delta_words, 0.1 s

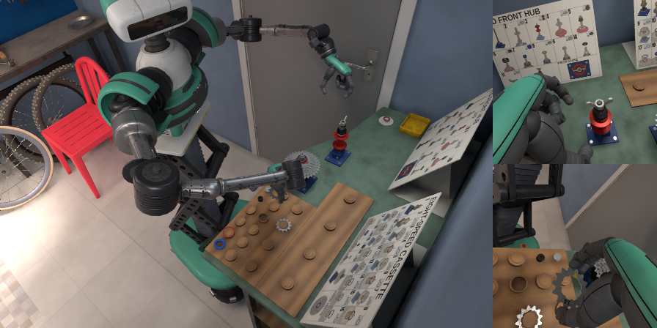R 10 829 627, -1 100 1, -24 -1 97, 56, tips 15 12 124, 24 82 126, 6 83 125, -10 41 58, -22 41 53. L 242 743 976, -19 90 -38, -89 1 46, 40, tips 15 -9 117, 15 -85 118, 6 -43 75, -9 -40 66, -21 -39 60. Base. Camera 995, -8 74 67, 99 10 0

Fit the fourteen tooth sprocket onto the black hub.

R right 27 up 15 away 46 ccw 8 close 15t500506500i499497500m500497499r500500500l501499501 L down 1 tipaway 0 close 1t500499500i500500500m500500500r500500499l500500500
